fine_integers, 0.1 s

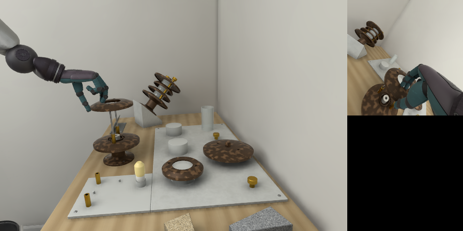R 394 344 1041, 30 27 -92, 67 63 40, 35, tips 15 3 126, 21 54 124, 5 54 124, -10 40 66, -22 39 60. Base. Camera 853 -296 1197, -29 91 -28, 95 29 -5
39393,34432,104065,11632,26800,5510,3550,1511,337,12628,2104,5364,12392,524,5410,12400,-990,4034,6644,-2154,3919,5999,0,0,0

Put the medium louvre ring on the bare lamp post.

39376,34347,103289,11262,27145,5601,2063,1537,2209,12667,2082,4637,12143,506,4554,11940,-976,4038,6678,-2132,3920,6012,2,2,0
